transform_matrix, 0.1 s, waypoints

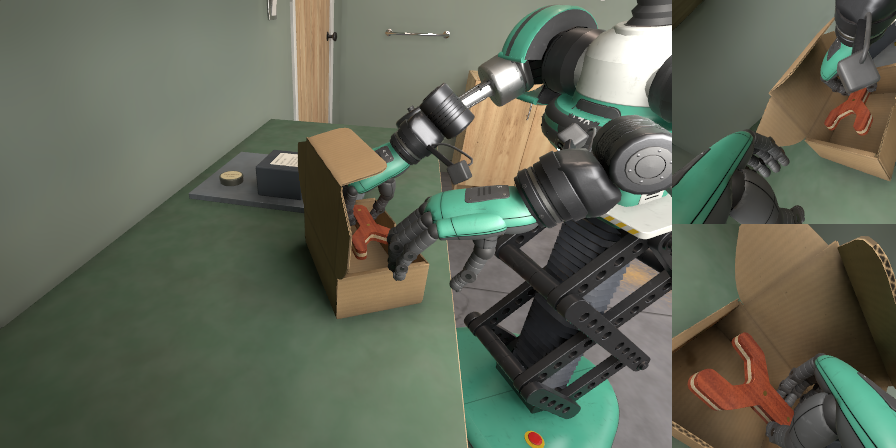R 533 -27 98, 0 -34 -94, 100 0 0, 24, tips 16 23 124, 22 62 126, 4 63 125, -13 58 122, -28 58 109. L 531 207 152, 17 -11 -98, -80 57 -20, 50, tips 15 -15 124, 21 -80 125, 4 -80 126, -12 -80 122, -28 -82 110. Base. Camera 747 515 425, -26 -82 -51, -96 29 2
right matrix: 0.003 1.000 0.001 0.533 0.940 -0.002 -0.340 -0.027 -0.340 0.002 -0.940 0.098; gripper: 0.024; thumb: 0.016 0.023 0.124; index: 0.022 0.062 0.126; middle: 0.004 0.063 0.125; ring: -0.013 0.058 0.122; little: -0.028 0.058 0.109
left matrix: -0.577 -0.799 0.169 0.531 -0.817 0.566 -0.115 0.207 -0.004 -0.204 -0.979 0.152; gripper: 0.050; thumb: 0.015 -0.015 0.124; index: 0.021 -0.080 0.125; middle: 0.004 -0.080 0.126; ring: -0.012 -0.080 0.122; little: -0.028 -0.082 0.110
base: 0.000 0.000 0.000

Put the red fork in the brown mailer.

right matrix: 0.003 1.000 0.000 0.549 0.941 -0.003 -0.339 -0.030 -0.339 0.001 -0.941 0.035; gripper: 0.009; thumb: 0.015 0.045 0.118; index: 0.021 0.049 0.122; middle: 0.004 0.057 0.123; ring: -0.012 0.054 0.120
left matrix: -0.577 -0.799 0.169 0.531 -0.817 0.566 -0.114 0.207 -0.004 -0.204 -0.979 0.152; gripper: 0.051; thumb: 0.014 -0.014 0.124; ring: -0.012 -0.081 0.122; little: -0.027 -0.081 0.110
base: 0.000 0.001 0.000
